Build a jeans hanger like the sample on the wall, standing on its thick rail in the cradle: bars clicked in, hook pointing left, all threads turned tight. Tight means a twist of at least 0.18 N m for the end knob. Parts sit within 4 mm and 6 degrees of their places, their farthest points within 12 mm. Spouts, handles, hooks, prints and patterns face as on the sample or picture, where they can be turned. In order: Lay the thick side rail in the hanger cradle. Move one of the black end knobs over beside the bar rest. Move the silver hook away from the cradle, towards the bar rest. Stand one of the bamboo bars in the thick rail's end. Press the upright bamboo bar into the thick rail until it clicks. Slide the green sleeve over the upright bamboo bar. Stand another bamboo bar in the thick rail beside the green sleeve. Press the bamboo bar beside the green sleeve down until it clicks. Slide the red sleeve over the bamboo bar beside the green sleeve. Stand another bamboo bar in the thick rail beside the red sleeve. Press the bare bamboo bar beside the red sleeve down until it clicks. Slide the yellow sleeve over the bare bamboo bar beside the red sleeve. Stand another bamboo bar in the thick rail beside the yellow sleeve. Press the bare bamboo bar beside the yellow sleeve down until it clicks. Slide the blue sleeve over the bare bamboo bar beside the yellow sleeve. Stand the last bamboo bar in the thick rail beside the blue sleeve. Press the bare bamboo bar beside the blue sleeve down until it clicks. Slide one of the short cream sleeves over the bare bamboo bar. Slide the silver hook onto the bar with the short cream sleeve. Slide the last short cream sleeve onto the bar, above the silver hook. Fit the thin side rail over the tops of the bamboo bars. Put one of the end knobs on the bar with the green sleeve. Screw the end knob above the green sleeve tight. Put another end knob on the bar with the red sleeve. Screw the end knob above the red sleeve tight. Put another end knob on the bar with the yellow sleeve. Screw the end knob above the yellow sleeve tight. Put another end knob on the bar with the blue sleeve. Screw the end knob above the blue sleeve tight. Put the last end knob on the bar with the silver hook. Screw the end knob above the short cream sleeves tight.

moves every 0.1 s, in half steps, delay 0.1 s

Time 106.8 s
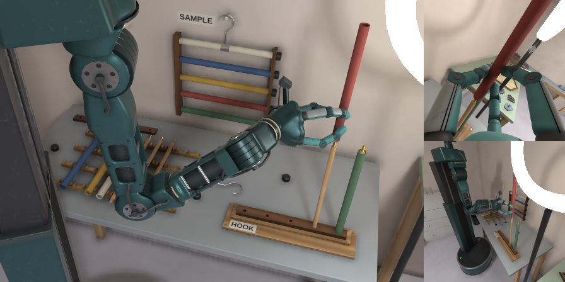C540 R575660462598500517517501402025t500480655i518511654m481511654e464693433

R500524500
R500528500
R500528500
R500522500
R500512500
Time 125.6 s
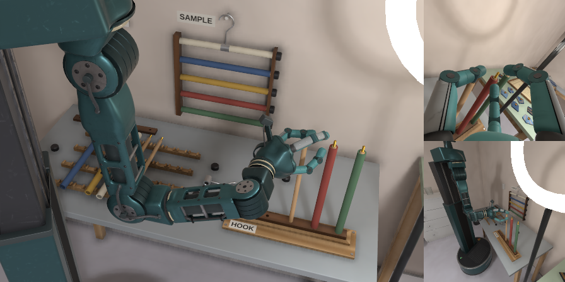C540 R566675461587496550550502413036t500475652i523514652m477513653e463693432

R498536505
R497526504
R496514504
R495494503t500498500
R489474501
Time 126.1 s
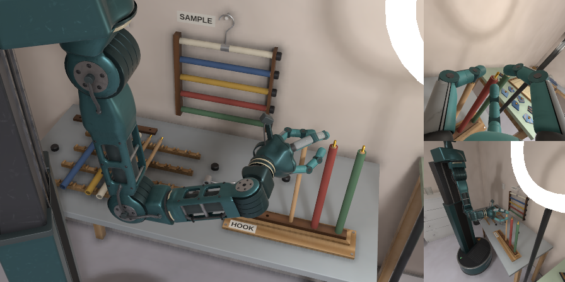C540 R566675462587499550550502413036t500474652i523514652m477513653e463693432

R476458501
R462456499
R460472500t500501500
R469486500
R483496502
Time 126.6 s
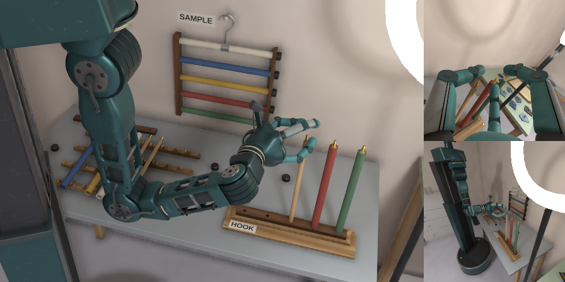C540 R558667462587500550550500413037t500473652i523514652m477513653e459693433

hold
hold
hold
R490500498t500502499i498499499m503498499
R478502500498498501500t500505498i493496497m507496497
R457514508492494506500t500501500i499500500m500500501
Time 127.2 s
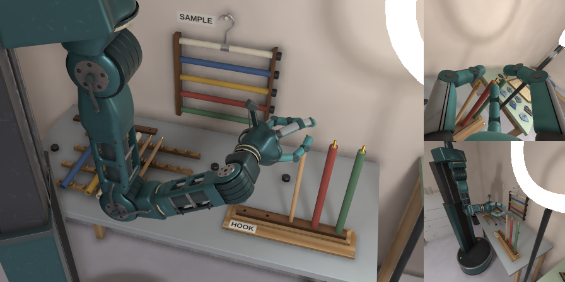C540 R556667462587500550550500413034t500475652i522513652m479512652e456693433

R442524518487490513500t500499501m498501501
R433538531480486519500
R430544539478482522500
R434550547476480523500
R441552547474480524500
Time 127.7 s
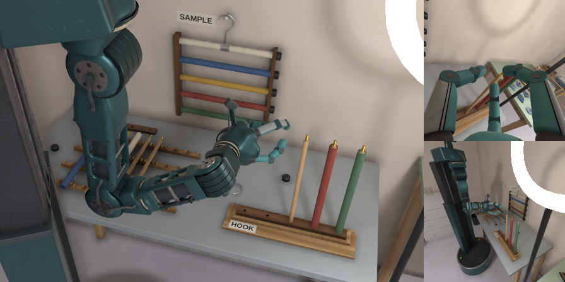C540 R540675468579520558560495420034t500475652i522513652m478513652e448693435

R442552549474480524500
R443552547474482524500
R441552547475482526500
R441552547475480526500
R439550548474480524500
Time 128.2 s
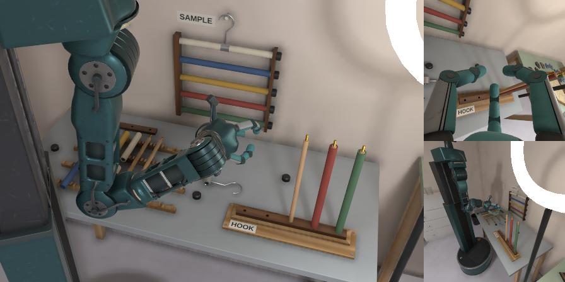C540 R526688480564546561572492431034t500475652i522513652m478513652e444692433

R437550547474482524500
R428550548473482522500
R420548545473482522500
R413546541473484522500
R409542537474486520500
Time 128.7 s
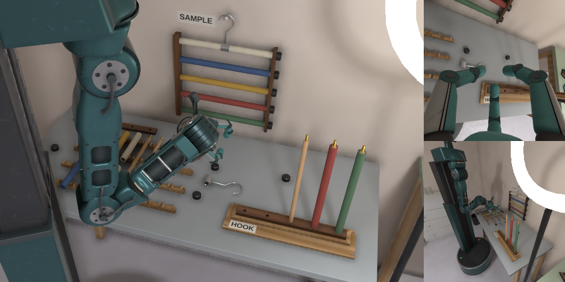C540 R506703492540573555584493446034t500475652i522513652m478513652e445692427

R403540533474486520500
R399538531475486517500
R397538527475488517500
R395538523477488516500
R394536522479488515500
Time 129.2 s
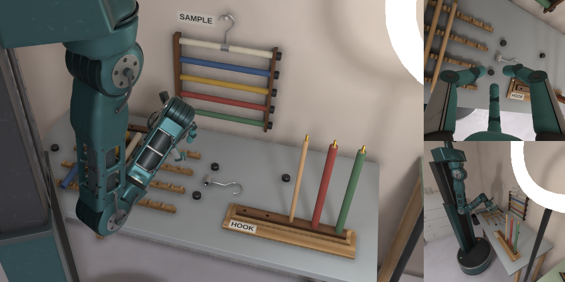C540 R480714499523589539590495457034t500475652i522513652m478513652e450692421

R394536522478490513500
R394536520478490513500
R394536520478490513500
R394538517478490513500
R396540516479492513500
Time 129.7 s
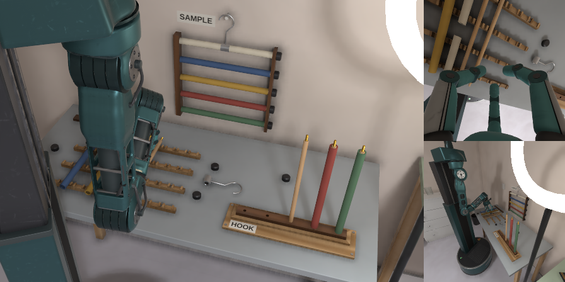C540 R452724504511597521594497465034t500475652i522513652m478513652e457693426

R396544516479492513500
R400546514479492513500
R414546512483494511500
R431544510487496509500
R453536508492496506500
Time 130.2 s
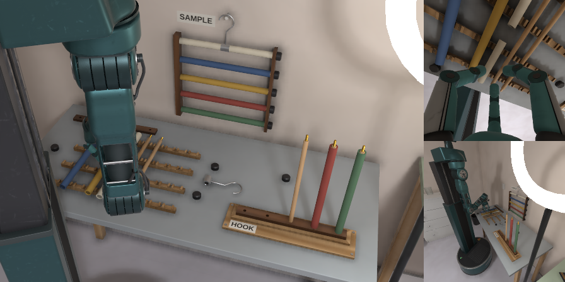C540 R428735506502600504596499471034t500475652i522513652m478513652e457693437

R470524504496498504500
R487510502
hold
hold
hold
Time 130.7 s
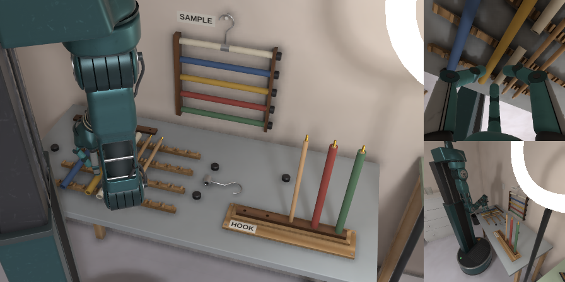C540 R422740507500600500596500472034t500475652i522513652m478513652e456693439

R500508500
R500516500498498501500
R502530499
R500540500
R499544498
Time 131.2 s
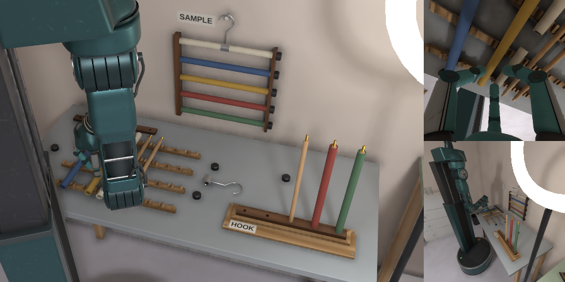C540 R422744507500600500596500473034t500475652i522513652m478513652e456693439

R499540498
R500532500
R500522500
R501510502
hold
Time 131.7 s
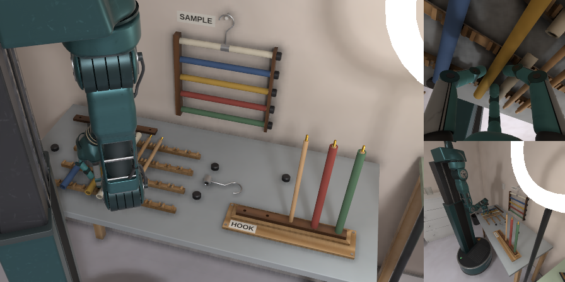C540 R422752507500600500596500473034t500475652i522513652m478513652e456693438

hold
hold
hold
R500498500
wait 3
Rt500505502i496498501m505497501
hold
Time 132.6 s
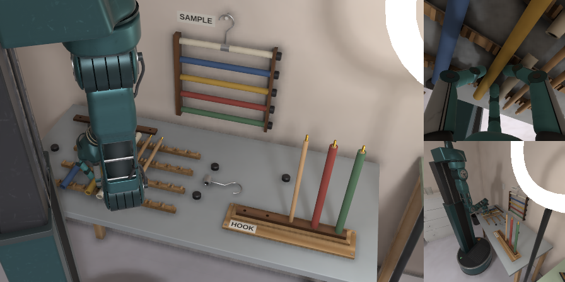C540 R422752507500600500596500473033t500476653i522512652m479512653e456693439

Rt500506501i495497501m505497500
Rt500507500i494497499m507496498
Rt500509499i494496499m509495497
Rt500511498i492496498m509495496
Rt500515495i491495497m509495496
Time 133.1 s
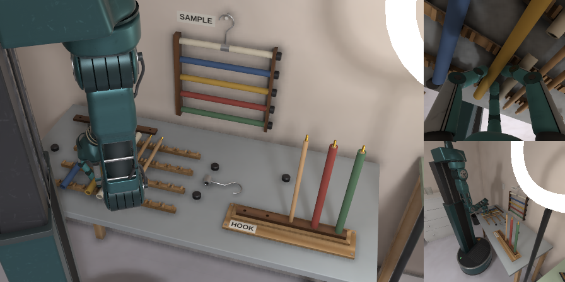C540 R422752507499600500596500473026t500478656i518511654m482510654e456693439

Rt500517493i491495496m509495496
Rt500517492
hold
hold
hold
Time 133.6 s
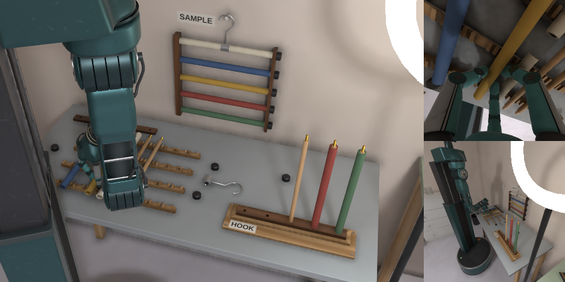C540 R422752507500600500596500473025t500480655i518510654m482510654e456693439

R499490498
R500476500
R500456500
R506442499502500499500
R528432497505502497500
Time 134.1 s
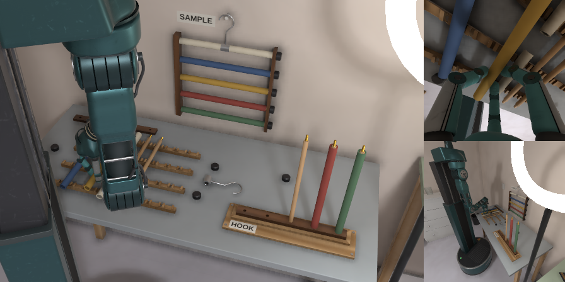C540 R423744507500600500596500473025t500480655i518510654m482510654e456693438

R552430496511504495500
R577434493516506492500
R591442490521506489500
R599450488523508488500
R604454488523508488500
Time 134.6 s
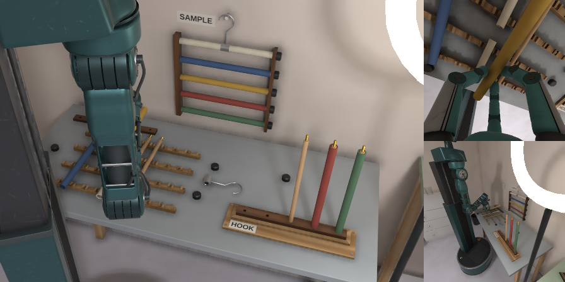C540 R439729506505599513595499469025t500480655i518510654m482510654e458693432

R606458487522508487500
R604460488524508486500
R604462488524510486500
R605462486524510486500
R606462485525510483500
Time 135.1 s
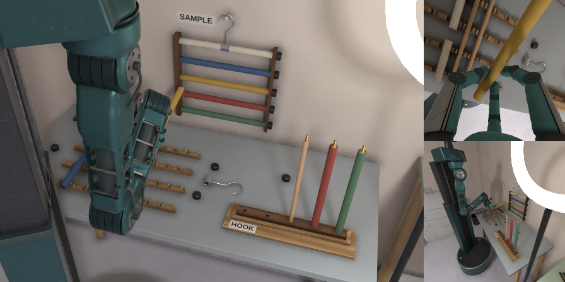C540 R469717503518592535592497460025t500480655i518510654m482510654e453692421

R605462486525510483500
R604460484525512483500
R605458481525512483500
R603456477525512483500
R599454475527514482500
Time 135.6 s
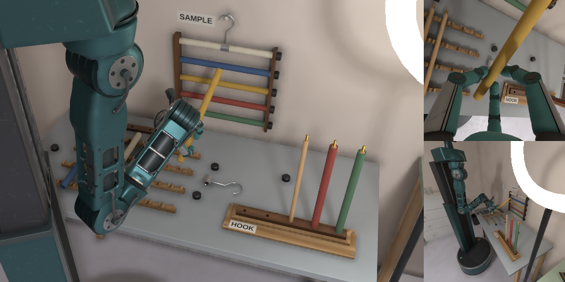C540 R494708499532580550588495452025t500480655i518510654m482510654e447692423

R596450472526514480500
R591448468525516478500
R588442465525516478500
R584438462525516478500
R580434462525518478500
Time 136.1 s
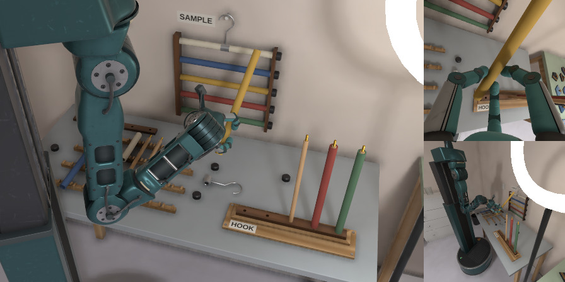C540 R518693492551560562580493440025t500480655i518510654m482510654e448693430

R578432459525518478500
R574430456524518477500
R571428455524520477500
R570428456524520477500
R571430453524520477500
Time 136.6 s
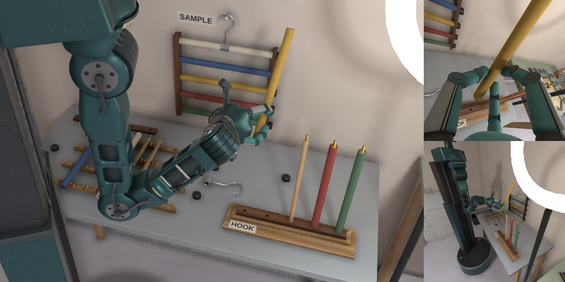C540 R538674481570534562568494427025t500480655i518510654m482510654e456693433

R571434451524520477500
R570440452524520477500
R564458454522518478500
R555476461518516482500
R539492471512512487500
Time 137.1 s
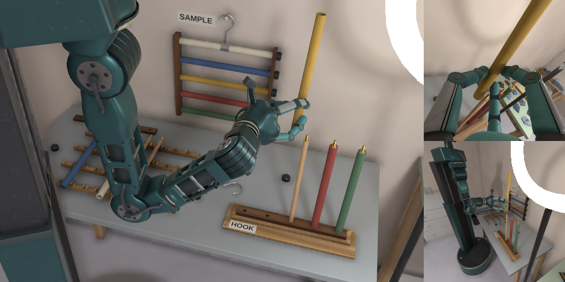C540 R557659468584505553553499415025t500480655i518510654m482510654e464693432

R525500483507508492500
R512504492504504496500
hold
hold
hold
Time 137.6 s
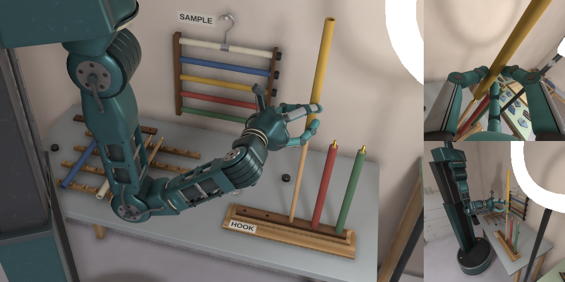C540 R561659466586500550550500414025t500480655i518510654m482510654e464693432

hold
R498502501
R498506501501500502500
R498512501
R498518501
R498524501
R500528500
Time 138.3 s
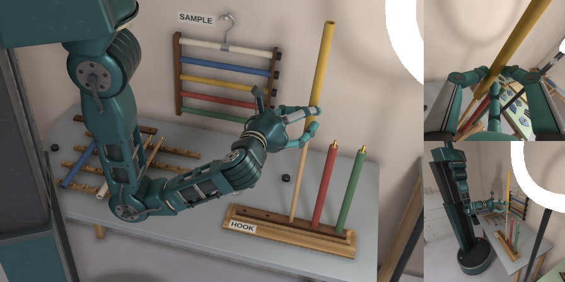C540 R560661466586500550550501414025t500480655i518510654m482510654e462693432

R500526500
R500522500
hold
R500504500
hold
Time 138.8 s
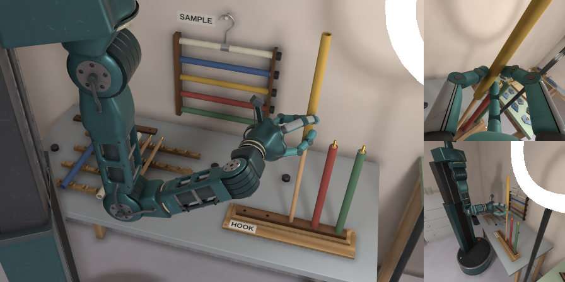C540 R560667466586500550550501414025t500480655i518510654m482510654e460693433

hold
R500512500
R500526500
R500552500
R500572500
R500594500
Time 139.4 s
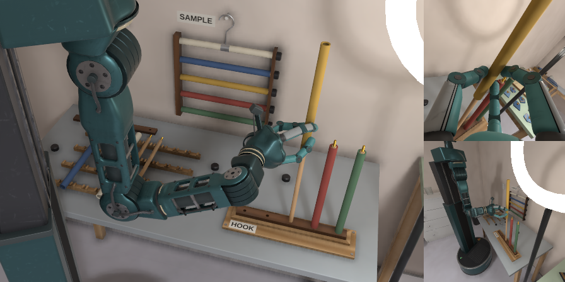C540 R560677466586500550550501414025t500480655i518510654m482510654e456693433

R501606502
R501616502
R500616500
R500614500
R500612500
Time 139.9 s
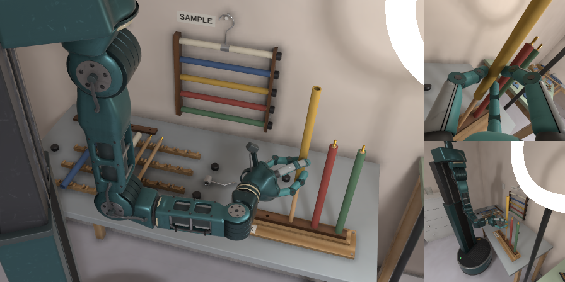C540 R560703466586500550550501414025t500480655i518510654m482510654e455693434

R500614500
R500612500
R500602500
R500586500
R500562500
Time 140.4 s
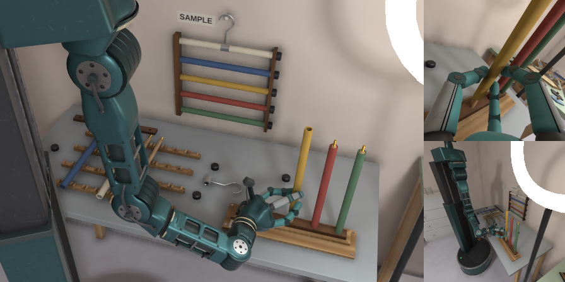C540 R560732466586500550550501414025t500480655i518510654m482510654e467693431

R500540500
R500518500
hold
hold
hold
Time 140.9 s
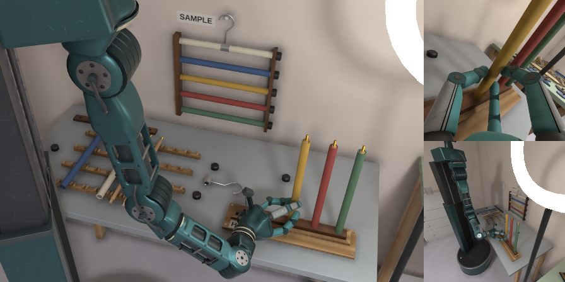C540 R560737466586500550550500414025t500480655i518510654m482510654e472692430

Rt500508497i496497498m505497498
Rt500501500i499500500m501500500
Rt500499500i501500500m499501500
Rt500499500i502501500m499501500
Rt500499499m498501500
